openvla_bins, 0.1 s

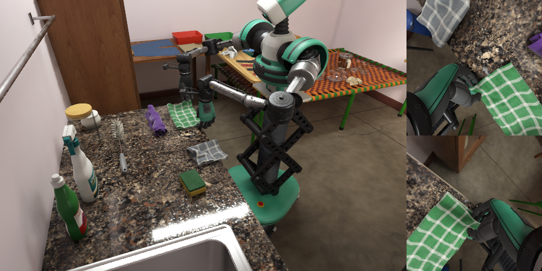R -93 -192 1421, 23 97 -9, -25 15 96, 24, tips 15 27 124, 21 67 125, 4 67 125, -12 67 122, -28 68 109. L -19 -73 1253, -22 25 94, -25 -95 19, 25, tips 15 -27 124, 21 -66 125, 4 -66 125, -13 -67 122, -28 -69 109. Base. Camera 826, -1 -82 -57

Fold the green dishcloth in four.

127 125 131 128 128 128 69 128 128 128 128 128 128 128 128 128 128 128 128 128 128 128 130 130 124 128 128 128 70 128 128 128 128 128 128 128 128 128 128 128 128 128 128 128 128 128 128
